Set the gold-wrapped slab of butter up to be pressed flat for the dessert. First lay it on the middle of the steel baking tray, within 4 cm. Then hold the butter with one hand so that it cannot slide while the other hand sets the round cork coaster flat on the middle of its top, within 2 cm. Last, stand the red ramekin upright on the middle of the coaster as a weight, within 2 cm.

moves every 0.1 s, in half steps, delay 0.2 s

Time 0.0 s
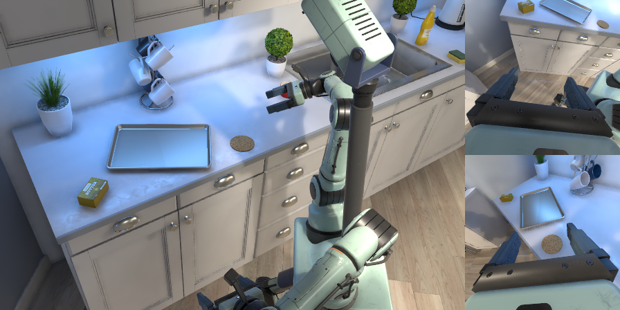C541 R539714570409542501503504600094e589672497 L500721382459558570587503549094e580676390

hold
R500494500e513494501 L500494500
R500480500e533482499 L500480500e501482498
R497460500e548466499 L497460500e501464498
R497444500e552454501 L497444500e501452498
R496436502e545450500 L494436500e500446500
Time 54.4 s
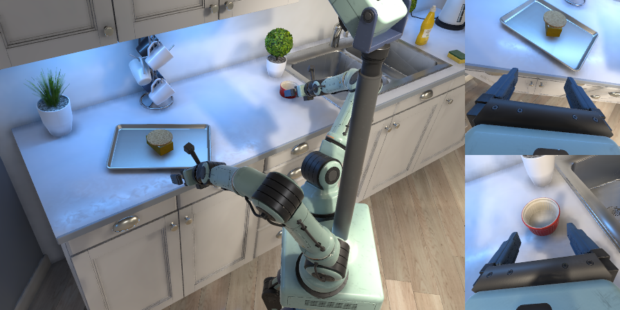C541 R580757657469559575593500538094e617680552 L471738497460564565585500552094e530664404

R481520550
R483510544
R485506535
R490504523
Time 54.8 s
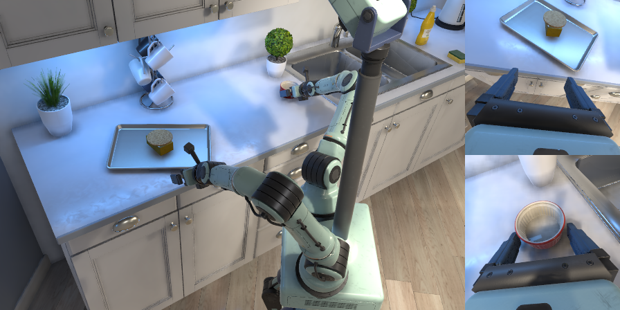C541 R576762667469559575592500538094e614688561 L471738498460564565585500552094e530664404

R494502513
hold
hold
hold
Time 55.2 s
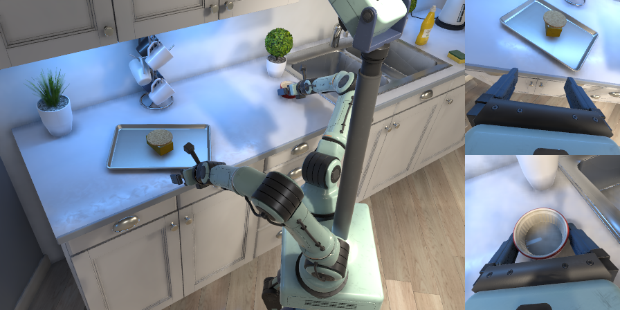C541 R574763671469559575593500538094e612692565 L471738498460564565585500552094e530664404

R500500500500500500460
R500500500500500500460
R500500500500500500460
R500500500500500500490
R500500500500500500490
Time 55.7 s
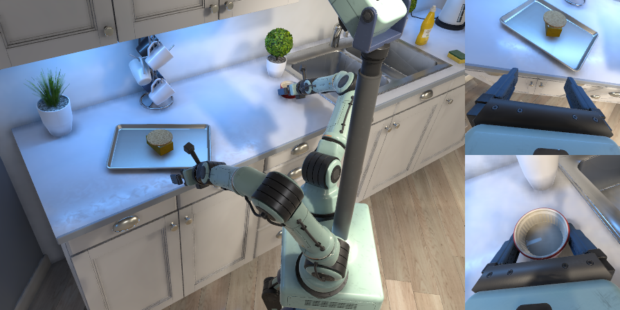C541 R574763671469559575593500538089e612692565 L471738498460564565585500552094e530664404

R500500500500500500490
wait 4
R500470500
R495440496
R479408484500496500500
R458402466500492500500
R430422447500484500500
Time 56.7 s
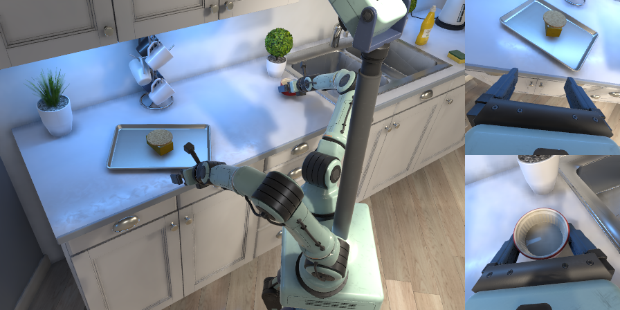C541 R574757671469559575593500538089e612690563 L471738498460565565585500552094e530664404

R406450431500478500500
R391480421500474500500
R386490417502472501500
R386496417500474500500
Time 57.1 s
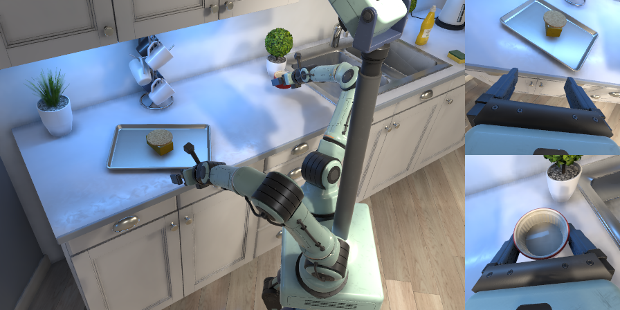C541 R562745661462559571589500547089e611681557 L471738498460564565585500552094e530664404

R388496416500474500500
R385496416500474500500
R386496414500474500500
R388496416500474500500
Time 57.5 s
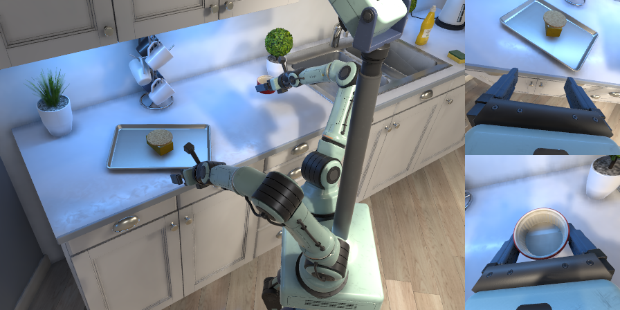C541 R542744646452559565580500560089e606675553 L471738498460564565585500552094e530664404

R388496416500474500500
R388494416499474502500
R388494416499474502500
R389496414500474500500
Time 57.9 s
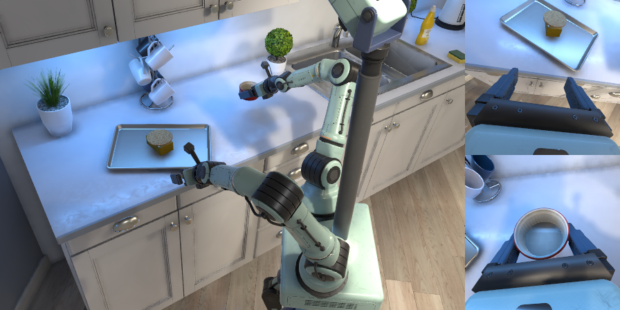C541 R519743630441559555568500573089e597669550 L471738498460564565585500552094e530664404

R389496414502474501500
R389496414502474501500
R389494414500474500500
R389496414500474500500
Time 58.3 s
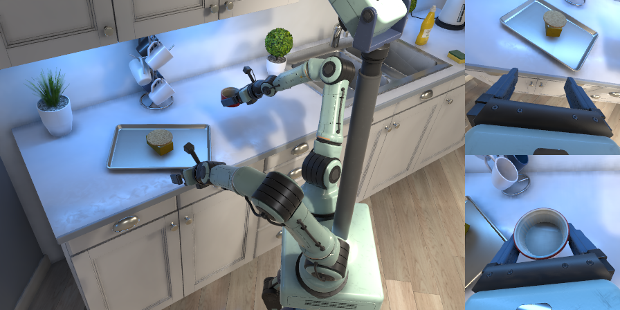C541 R500743615433559545556500583089e588667549 L471738498460564565585500552094e530664404

R389496414500474500500
R389496414500474500500
R390494413500474500500
R390494413500474500500
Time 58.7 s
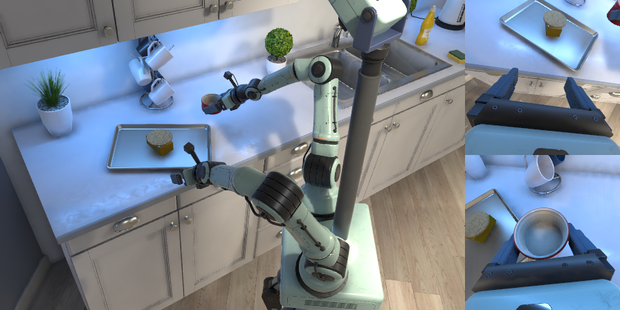C541 R481742600427559534542500591089e578667549 L471738498460564565585500552094e530664404

R389494411500472500500
R387494410500472500500
R387496410499474502500
R390494410499474502500
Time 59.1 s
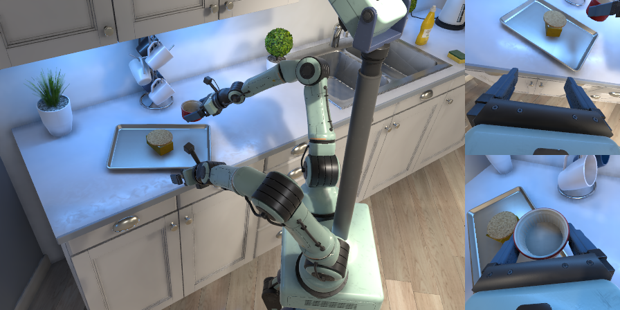C541 R464742587423559523529500596089e570668549 L471738498460564565585500552094e530664404

R393496412500474500500e439540521
R405502420502476501500e445548529
R420512433502480501500e451552532
R447526457e462542523
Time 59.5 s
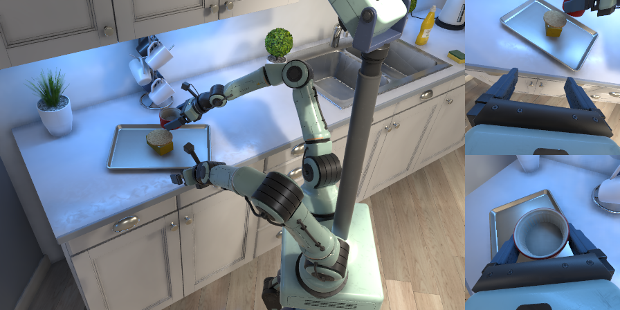C541 R442741570420559509512500599089e557675553 L471738498460564565585500552094e530664404

R471532475499494502500e471528512
R491528492e485512502
Re493504499
hold
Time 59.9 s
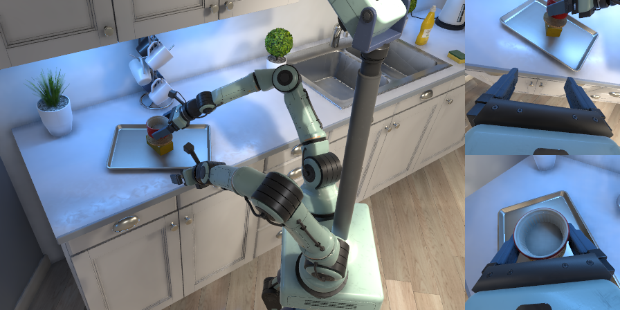C541 R435746564419559505506500600089e551681556 L471738498460564565585500552094e530664404

R501500498
hold
hold
R500506500
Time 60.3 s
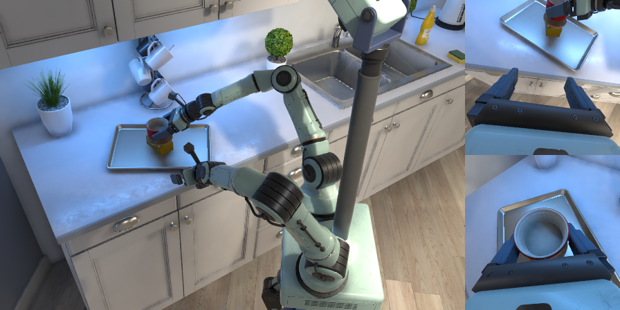C541 R435747564419559505506500600089e551681556 L471738498460564565585500552094e530664404

R500514500
R500520500
R500520500
R500514500e499512513
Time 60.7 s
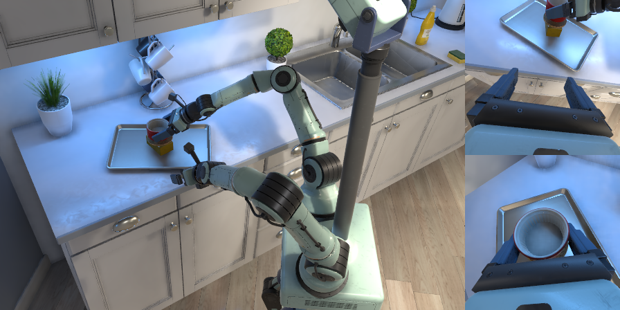C541 R435749564419559505506500600089e550682556 L471738498460564565585500552094e530664404

Re502512513
R500502500502500501500
R500500500500498500510
hold
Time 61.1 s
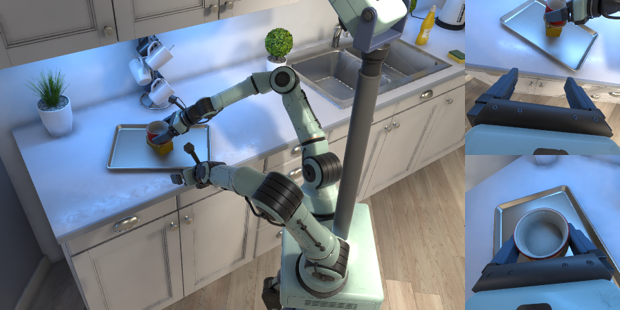C541 R435751564419559505506500600089e550683558 L471738498460564565585500552094e530664404

R500500500500500500500
hold
hold
hold
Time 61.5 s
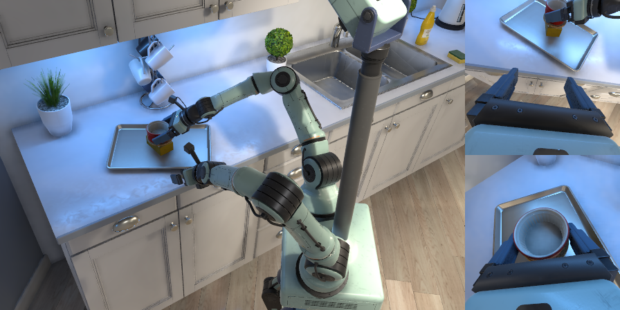C541 R435751564419559505506500600094e551684558 L471738498460564565585500552094e530664404

hold
R520498501e519492503
R543496500e537484506
R565486498e559476509
R575476496e570470505
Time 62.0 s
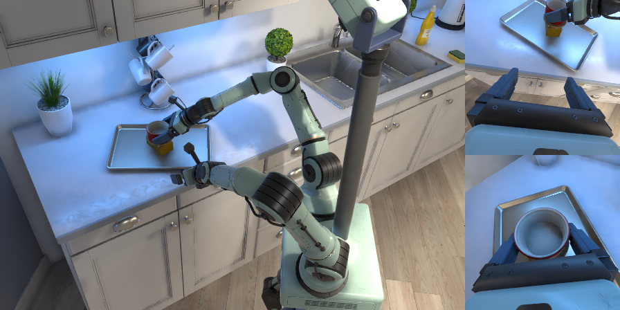C541 R436751564419559505506500600094e551683558 L471738498460564565585500552094e530664404

R582460494e580456487
R585450494e578440465
R580448493e577448466
R569452494e575470483
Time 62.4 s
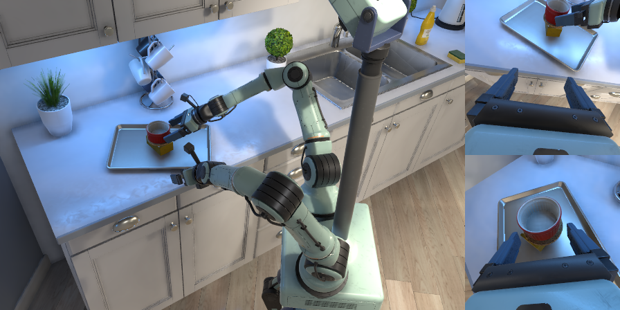C541 R450746564419558505506500600094e566675557 L471738498460565565585500552094e530664404

R554462496e570494502
R541472499e559506511
R527480500e539508510
Re519504509
